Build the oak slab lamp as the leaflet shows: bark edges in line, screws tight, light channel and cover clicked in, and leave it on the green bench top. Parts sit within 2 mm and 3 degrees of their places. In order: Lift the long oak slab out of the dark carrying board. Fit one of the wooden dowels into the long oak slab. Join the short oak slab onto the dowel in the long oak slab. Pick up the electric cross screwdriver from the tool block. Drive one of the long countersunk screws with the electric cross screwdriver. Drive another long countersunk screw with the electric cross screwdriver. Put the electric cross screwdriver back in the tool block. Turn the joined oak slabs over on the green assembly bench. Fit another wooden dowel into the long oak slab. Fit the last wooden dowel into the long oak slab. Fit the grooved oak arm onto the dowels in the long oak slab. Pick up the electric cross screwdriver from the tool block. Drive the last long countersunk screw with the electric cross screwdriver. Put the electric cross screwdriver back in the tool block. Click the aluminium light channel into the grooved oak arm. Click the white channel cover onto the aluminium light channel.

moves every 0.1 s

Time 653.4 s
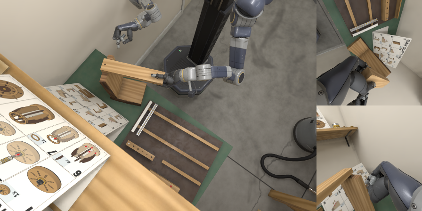C577 R452732383466547418407470521000t521544580i517548625m506544575r490540566l478539560e470761479 L495729338402485515517402512015t514477624i521443626m503450625r487447621l472450609e604760356

R502481484516496505500e474469470
R500479485516495504500e477467473
R498478485516493502500
R496478485515491501500
R495479486515490501500
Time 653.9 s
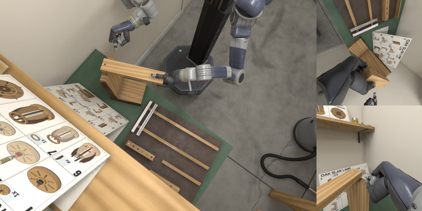C577 R451721373472569433408460497000t521544580i517548625m506544575r490540566l478539560e459744465 L495729338402485515517402512015t514477624i521443626m503450625r487447621l472450609e604760356

R494479486514489500500
R493479487513488500500
R493480488512487500500e491472494
R493481489511487499500e492473496
R492483490510486499500
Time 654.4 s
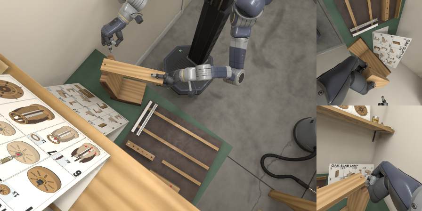C577 R447712366487584447413465466000t521544580i517548625m506544575r490540566l478539560e454728460 L495729338402485515517402512015t514477624i521443626m503450625r487447621l472450609e604760356

R492485490509485500500
R492487490508484501500
R493488490507484501500
R493490491507484501500
R493492492506483502500
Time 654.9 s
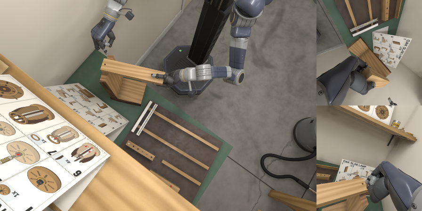C577 R443706361500591459428472437000t521544580i517548625m506544575r490540566l478539560e453719458 L495729338402485515517402512015t514477624i521443626m503450625r487447621l472450609e604760356

R493494493504483503500
R494497494503483504500
R494499494502483505500e500496498
R494501494502483505500e500496499
R494503495501484506500
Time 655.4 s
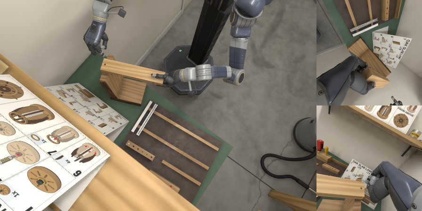C577 R440706357505594465454471416000t521544580i517548625m506544575r490540566l478539560e453716457 L495729338402485515517402512015t514477624i521443626m503450625r487447621l472450609e604760356

R496504495500484507500
R497507496500485507500
R498510497500488506500
R499513498500491504500
R499514499499494503500
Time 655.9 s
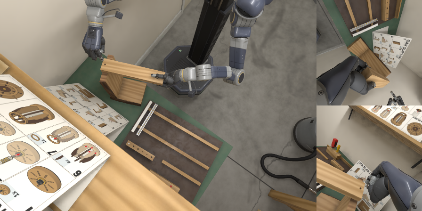C577 R438711354503594466478468408000t521544580i517548625m506544575r490540566l478539560e453718456 L495729338402485515517402512015t514477624i521443626m503450625r487447621l472450609e604760356

R500514500499497502500 Lt502462485
R501512501
R501509501
R501505502
R501501502
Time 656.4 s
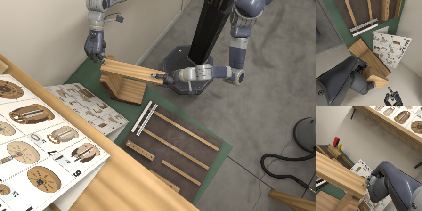C577 R438716354502594466479467408000t521544580i517548625m506544575r490540566l478539560e454723457 L495729338402485515517402512015t514477624i521443626m503450625r487447621l472450609e604760356

hold
hold
R501503501500499500500
R501506501
R502510501
R502511501
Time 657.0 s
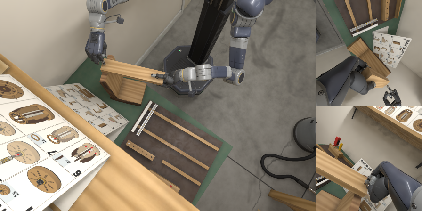C577 R438720354503594466480467408000t521544580i517548625m506544575r490540566l478539560e454725457 L495729338402485515517402512015t514477624i521443626m503450625r487447621l472450609e604760356

R501511501 L501500502
R501511501
R501513501501500500500i500499500 L500501501
R500517501e501506502 L500501501
R500521500e501507503 L500502501t501462486i498527486
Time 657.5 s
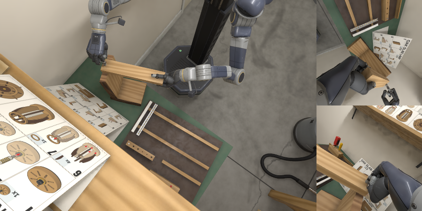C577 R438722354502593464481465408000t521544580i517549625m506544575r490540566l478539560e455728458 L495730339402485514517402513015t515477624i521443626m503450625r487447621l472450609e604761356

R500523500 L500502501
R500524499i500499500
R499525499
R499525499
Ri500497499
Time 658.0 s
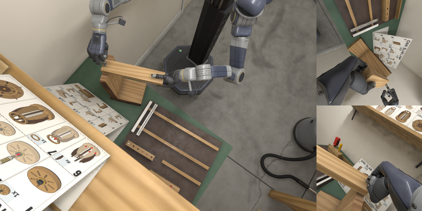C577 R438723354501592462481463409000t521544580i517550625m506544575r490540566l478539560e455729459 L495730338402485514517402513015t515477624i521443626m503450625r487447621l472450609e604761356

hold
Ri500496499
R499525498i501495498
R499526498 L500500501
R499527498i500497499 Le503499499
R500528499 L500501501
R500529500
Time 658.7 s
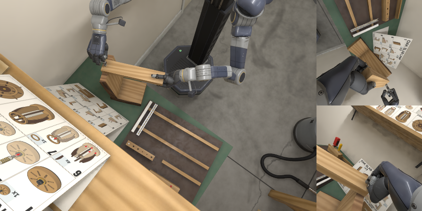C577 R438723354501592462481463409000t521544580i517548625m506544575r490540566l478539560e455730459 L495730338402485514517402513015t515477625i521443626m503450625r487447621l472450609e605760356

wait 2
R499529498
hold
L500500501m502508496
R499530499
R499531499
